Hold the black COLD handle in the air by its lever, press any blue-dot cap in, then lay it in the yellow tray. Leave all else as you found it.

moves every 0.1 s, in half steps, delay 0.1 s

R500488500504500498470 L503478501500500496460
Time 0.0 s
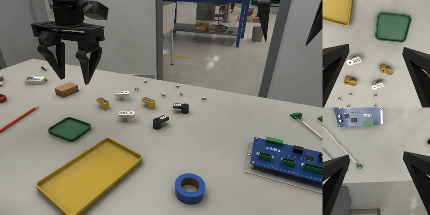C530 R557526358500600499406500535066 L453547365498600500406498535066

R493496503503502501500 L505486511502502495500
R481508506501504502500 L509496527506504493500
R462528512499508503500 L519506557511510489500
R438550517495510504500 L529514590517514484500
R420564522494514507500 L536522617523520482500
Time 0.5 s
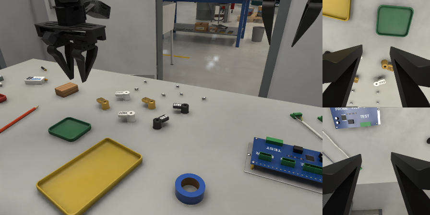C530 R553529360499600498408500539036 L455548370502600504409500541026

R408570523494516507500 L541522635528522478500
R404570525494516507500 L544520638529524475500
R400570524492518508500 L548518636529524475500
R400572526493518509500 L550512635528524473500
R404574525493518509500 L550508635530524473500
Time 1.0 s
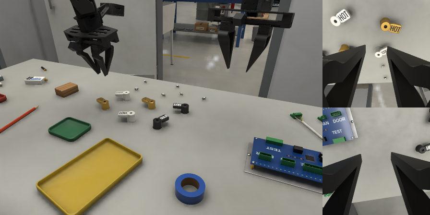C530 R534543364494600492414499551036 L463555396517596520417503556026

R405574526495518509500 L551500639529524471500
R406570528495518509500 L552498641530524468500
R404570529495518509500 L551502639528524469500
R405568531497518508500 L551506635528526469500
R403562534497518508500 L550514626527524471500
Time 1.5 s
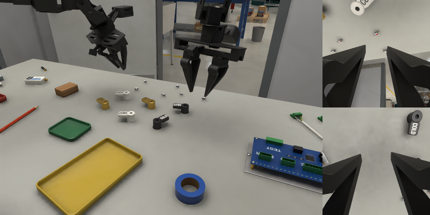C530 R516560368488598487422498562036 L472560423537587532430504571026

R403558534497518508500 L549520618527524471500
R413546530499516507500 L543520599523520473500
R430532525500512506500 L536512576519516477500
R452516520502508506500 L527500549514510481500
L520486526
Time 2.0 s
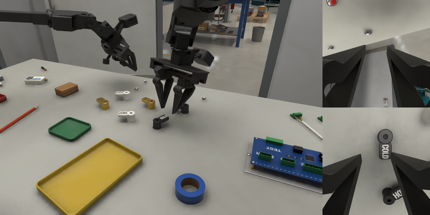C530 R501571372483597485429499570036 L477569441552577537441502581026

hold
hold
R492490512505500502494 L514472503
R493502509503502503500 L527476497502502490500
R492516508 L544484492503504486500
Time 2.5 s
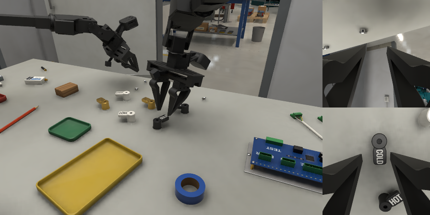C530 R500572372483597485429499571030 L479570442554575537441502581026

R490530506502502504500 L556498488502506484500
R488538503502502504500 L560512488502506484500
R489536500 L550516495
R489526500 L536514503
R491514499 L522502506
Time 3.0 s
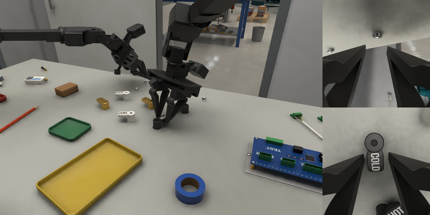C530 R499579373481597486430497572030 L487577441559572535444506583026

R493506499 L514492507
hold
hold
hold
hold
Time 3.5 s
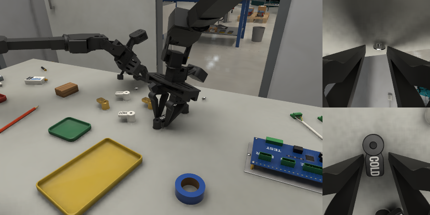C530 R499580373481597486430497572030 L488579441559572535444506583026

L508448508503500492493
L508430510505500491500
L505426513
L504428514507498491500
L503434512
L505436511
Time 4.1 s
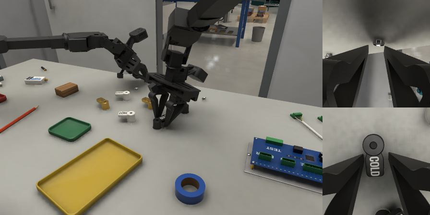C530 R499580373481597486430497572030 L488579441559573535444505583019

L506444508504500490500
L505454507503500492500
L506454508
L506452508
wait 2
R494496500503500501470 L506452508503500492481
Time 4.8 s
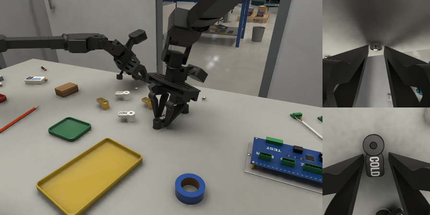C530 R499580373481597485430497572030 L487580441559573536444505582019

hold
hold
hold
hold
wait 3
L505452507504500494510
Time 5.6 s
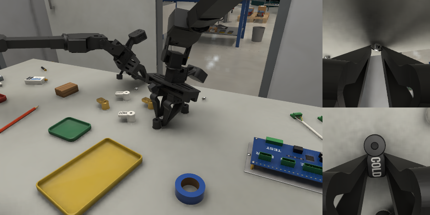C530 R499580373481597486430497572016 L487580442559573535444506582012

L505452507504500494507
hold
hold
L509446507505502491500
L511436506506508489500
L512442504504516490500
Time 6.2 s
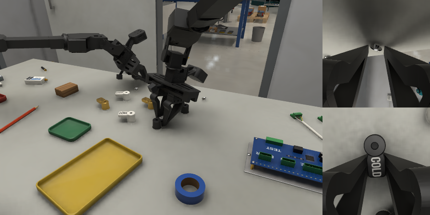C530 R499580373481597486430497572016 L487580442559573535444505583019

L510462502501524493500
L505470502500528496500
L503472503500530496500
L502480504498528496500
L502476504498522496500
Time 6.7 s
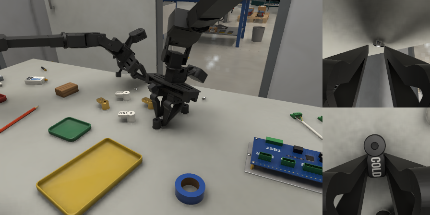C530 R499580373481597486430497572016 L488579441564573524461505592019

L503472503500516494500
hold
hold
hold
L505472502
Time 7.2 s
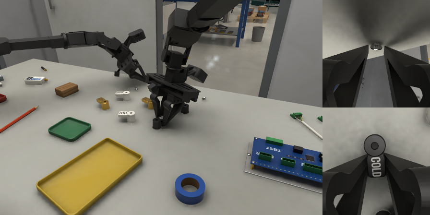C530 R499580373481597486430497572016 L487580441566573517469506595019

hold
hold
hold
L507460506504500494500
L510452509505500491500
L510450509
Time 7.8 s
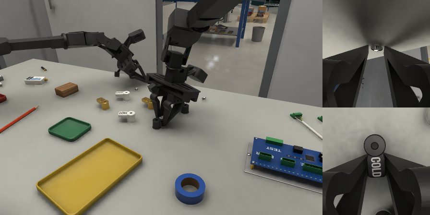C530 R499580373481597486430497572016 L487580441567573517469506595019

hold
hold
hold
L509448505508498492500
L510432504511496491500
L510428502516494491500
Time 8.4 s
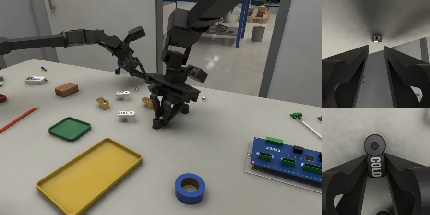C530 R499580373481597486431497572016 L488578441567572518469505595019

L510418498518494490500
L509418496518496490500
L510434498
L510460502508498494500
L509478505505498496500
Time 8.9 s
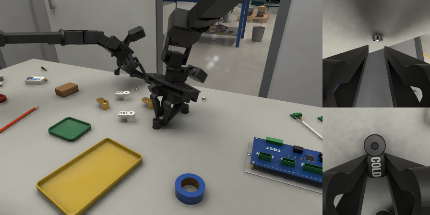C530 R499580373481597486431497572016 L487577440566571525466499594019

L509482507
L508486503
hold
hold
L507480501502500495500
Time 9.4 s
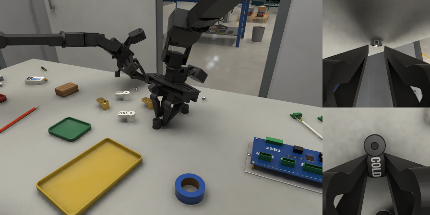C530 R499580373481597486431497572016 L488578441566571526465498594019

L506484500500500496500
hold
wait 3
L503484501502502499500
L501488502503502501500
hold
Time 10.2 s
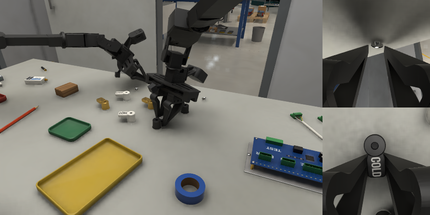C530 R499580373481597486431497572016 L487580441565572525465499594019

hold
L503478507503500497500
L502474510505500496500
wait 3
L502474510
L502474510505498496481
hold
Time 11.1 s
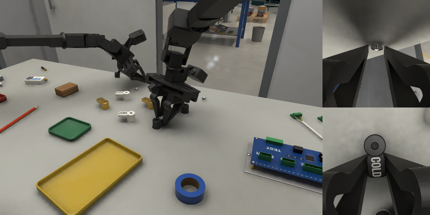C530 R499580373481597486431497572016 L487580441565572525466497594015

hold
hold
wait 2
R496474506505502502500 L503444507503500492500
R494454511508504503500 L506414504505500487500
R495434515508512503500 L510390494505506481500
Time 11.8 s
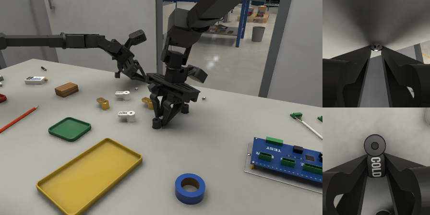C530 R499580373481597486431497572016 L487580441565572526466497594012

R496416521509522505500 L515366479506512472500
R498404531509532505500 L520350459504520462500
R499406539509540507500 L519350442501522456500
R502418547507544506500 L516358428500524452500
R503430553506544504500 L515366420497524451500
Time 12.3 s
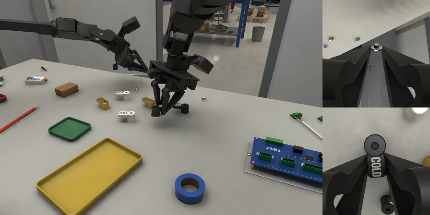C530 R499571376478597489448498586016 L489565432579559516480501598014

R502434558506544504500 L513374412496524450500
R502438562506544504500 L514376408495524450500
R505444563503546503500 L511376407493522451500
R505448563503546503500 L508372406491522452500
R506448562503546503500 L506372404491524452500
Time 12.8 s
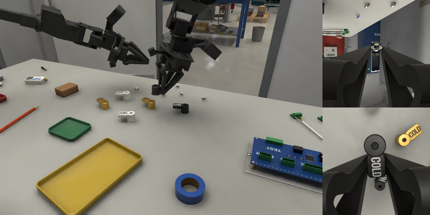C530 R499562386475597497479498598016 L491552415593536499500504600012

R506448562505544502500 L507378406493526451500
R508448562505544502500 L515404416493526453500
R509448557504540500500 L525430429493524457500
R507454549504532500500 L531452450494518466500
R505462537505524502500 L532476467494514476500
